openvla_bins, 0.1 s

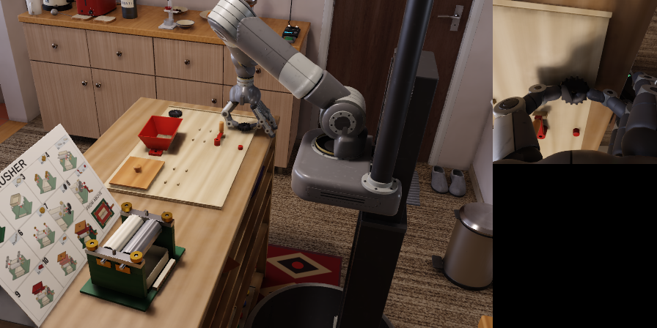R -6 -136 1821, -1 85 53, 98 11 -15, 41, tips 0 -35 159, 30 108 170, 0 30 159, -30 106 171. Base. Camera 877, 4 -85 -53

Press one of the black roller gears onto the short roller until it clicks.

128 127 127 128 128 128 44 128 128 128 128 126 129 128 128 128 128 127 128 128 128 128
